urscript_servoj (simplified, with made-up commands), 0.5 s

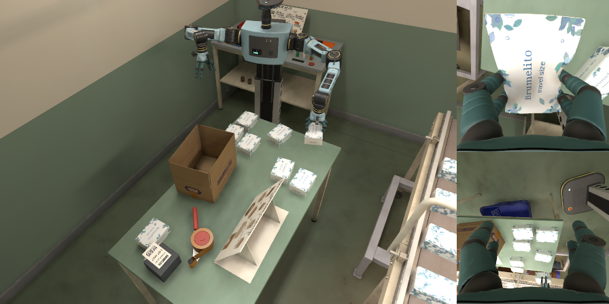R joints 118 80 -96 120 -76 94 58, 413 -300 351, 17 12 -98, -95 28 -13, 112, tips 19 -68 130, 19 68 130, -19 68 130, -19 -68 130. L joints 89 58 -103 70 -86 75 -76, 543 424 143, 3 1 -100, 5 -100 0, 67, tips 18 41 131, 19 -42 132, -19 -43 131, -19 43 131. Torso joints 804. Base. Camera 1935 420 1338, -65 -26 -72, -31 95 -6
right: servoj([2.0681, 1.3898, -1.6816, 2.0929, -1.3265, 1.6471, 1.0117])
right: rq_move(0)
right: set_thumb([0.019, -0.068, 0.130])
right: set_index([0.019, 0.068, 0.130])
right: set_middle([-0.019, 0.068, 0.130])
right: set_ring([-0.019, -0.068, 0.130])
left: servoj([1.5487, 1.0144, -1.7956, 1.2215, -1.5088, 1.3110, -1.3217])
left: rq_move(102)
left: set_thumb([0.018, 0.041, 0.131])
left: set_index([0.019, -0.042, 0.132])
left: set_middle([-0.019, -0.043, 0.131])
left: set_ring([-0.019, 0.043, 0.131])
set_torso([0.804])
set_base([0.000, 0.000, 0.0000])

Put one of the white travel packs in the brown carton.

right: servoj([2.0697, 1.3880, -1.6802, 2.0906, -1.3253, 1.6493, 1.0117])
right: set_middle([-0.019, 0.067, 0.130])
left: servoj([1.7147, 1.2166, -1.7713, 1.6403, -1.5452, 1.4230, -1.5427])
left: rq_move(137)
left: set_thumb([0.018, 0.038, 0.131])
left: set_index([0.019, -0.037, 0.131])
left: set_middle([-0.019, -0.039, 0.131])
left: set_ring([-0.019, 0.039, 0.131])
set_torso([0.803])
set_base([0.000, 0.000, -0.0002])
